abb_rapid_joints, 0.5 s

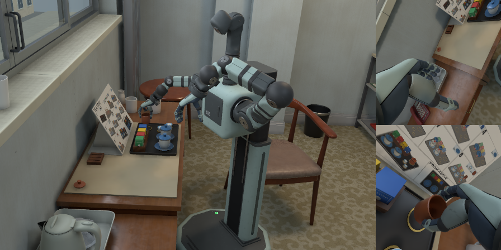R joints 110 137 70 97 48 15 -96, 175 -658 728, 0 1 -100, 74 -67 -1, 49, tips 13 9 105, 20 71 106, 5 71 105, -8 36 47. L joints 157 53 74 126 67 -42 -51, 333 157 1075, -12 13 -98, -64 75 18, 70, tips 13 2 105, 17 -81 105, 3 -81 105, -11 -81 102. Torso joints 630. Base. Camera 1013 1326 1678, -45 -79 -42, -88 48 4
T_ROB_R: MoveAbsJ [110.4,136.7,69.5,97.0,47.9,14.6,-95.6], vmax, fine, tool0;
T_ROB_R: g_MoveTo 49.1;
T_ROB_R: Set_thumb [13.1,9.0,104.7];
T_ROB_R: Set_index [19.6,70.7,105.8];
T_ROB_R: Set_middle [5.1,70.6,105.3];
T_ROB_R: Set_ring [-8.2,35.8,47.1];
T_ROB_L: MoveAbsJ [157.2,52.6,73.7,126.4,67.4,-41.9,-51.4], vmax, fine, tool0;
T_ROB_L: g_MoveTo 70.4;
T_ROB_L: Set_thumb [12.5,2.2,104.7];
T_ROB_L: Set_index [17.2,-80.9,105.2];
T_ROB_L: Set_middle [3.5,-80.6,105.4];
T_ROB_L: Set_ring [-10.6,-81.1,102.0];
Set_torso [629.9];
Set_base [0.0,0.0,0.0];

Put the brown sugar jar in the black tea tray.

T_ROB_R: MoveAbsJ [113.2,137.1,62.2,92.2,40.9,14.8,-99.6], vmax, fine, tool0;
T_ROB_R: g_MoveTo 34.3;
T_ROB_R: Set_thumb [12.1,20.0,103.7];
T_ROB_R: Set_index [19.1,66.0,105.7];
T_ROB_R: Set_middle [5.2,63.9,104.3];
T_ROB_R: Set_ring [-8.2,35.8,47.0];
T_ROB_L: g_MoveTo 70.6;
T_ROB_L: Set_thumb [12.3,2.9,104.5];
T_ROB_L: Set_index [17.1,-80.9,104.9];
T_ROB_L: Set_middle [3.5,-80.5,105.4];
T_ROB_L: Set_ring [-10.4,-81.0,102.1];
Set_base [0.1,0.0,0.0];
